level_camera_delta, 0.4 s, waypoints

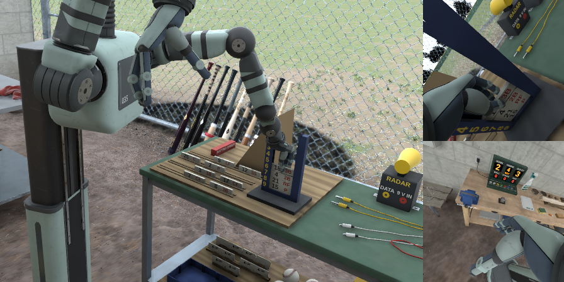R -42 165 628, 44 88 -18, -84 34 -43, 81, tips 13 -10 103, 18 89 104, 3 90 105, -11 90 102. L 293 633 1379, -1 100 1, -69 0 -73, 2, tips 15 -31 105, 24 -46 105, 4 -45 104, -10 -44 102. Base. Camera 766, 2 37 93, 100 -7 0

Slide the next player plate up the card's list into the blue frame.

R501500499 L501501498500501500498t498475489i493514493m500505497r500501499 B500500500
